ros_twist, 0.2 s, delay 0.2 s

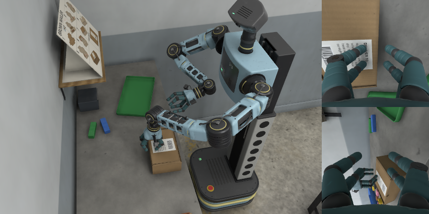R 384 -32 137, 93 9 -35, -35 -2 -94, 49, tips 19 -33 131, 19 33 131, -19 33 131, -19 -33 131. L 537 173 91, 12 -1 -99, 99 -4 12, 34, tips 19 25 131, 19 -24 131, -19 -26 131, -19 25 131. Base. Camera 651 1031 1249, -13 -69 -72, -98 20 -1

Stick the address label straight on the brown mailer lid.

right_twist: {linear: {x: 0.002, y: 0.001, z: -0.001}, angular: {x: 0.00, y: 0.00, z: 0.00}}
right_gripper: {position: 0.049}
right_thumb: {thumb_x: 0.000, thumb_y: 0.000, thumb_z: 0.000}
right_index: {index_x: 0.000, index_y: 0.000, index_z: 0.000}
right_middle: {middle_x: 0.000, middle_y: 0.000, middle_z: 0.000}
right_ring: {ring_x: 0.000, ring_y: 0.000, ring_z: 0.000}
left_twist: {linear: {x: 0.000, y: -0.005, z: 0.000}, angular: {x: 0.00, y: 0.00, z: 0.00}}
left_gripper: {position: 0.031}
left_thumb: {thumb_x: 0.000, thumb_y: 0.000, thumb_z: 0.000}
left_index: {index_x: 0.000, index_y: 0.000, index_z: 0.000}
left_middle: {middle_x: 0.000, middle_y: 0.000, middle_z: 0.000}
left_ring: {ring_x: 0.000, ring_y: 0.000, ring_z: 0.000}
cmd_vel: {linear: {x: 0.000, y: 0.000}, angular: {z: 0.00}}
